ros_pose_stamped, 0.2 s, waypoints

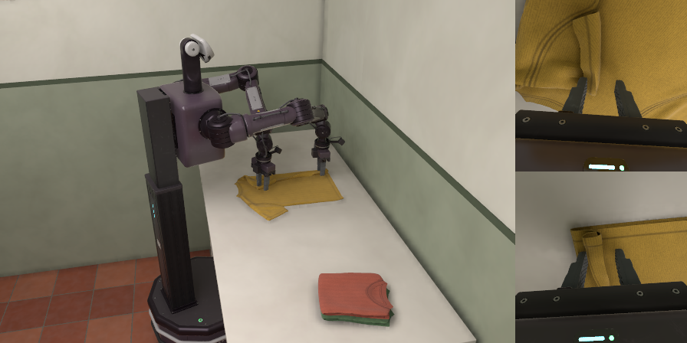R 590 -125 27, 0 0 -100, -32 -95 0, 38. L 290 -117 32, -5 2 -100, 18 -98 -3, 38. Base. Camera -507 -1662 1087, 39 78 -49, 89 -46 -2
right_pose: {position: {x: 0.5895, y: -0.1255, z: 0.0270}, orientation: {x: -0.987, y: 0.162, z: -0.001, w: 0.001}}
right_gripper: {position: 0.0381}
left_pose: {position: {x: 0.2901, y: -0.1170, z: 0.0324}, orientation: {x: -0.996, y: -0.090, z: 0.022, w: 0.011}}
left_gripper: {position: 0.0383}
base: {forward: 0.0000, left: 0.0000, turn_left: 0.000}

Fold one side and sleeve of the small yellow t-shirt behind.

right_pose: {position: {x: 0.5884, y: -0.1287, z: 0.0270}, orientation: {x: -0.987, y: 0.162, z: 0.000, w: 0.001}}
right_gripper: {position: 0.0441}
left_pose: {position: {x: 0.2908, y: -0.1198, z: 0.0328}, orientation: {x: -0.996, y: -0.090, z: 0.023, w: 0.012}}
left_gripper: {position: 0.0443}
base: {forward: 0.0000, left: 0.0000, turn_left: 0.001}
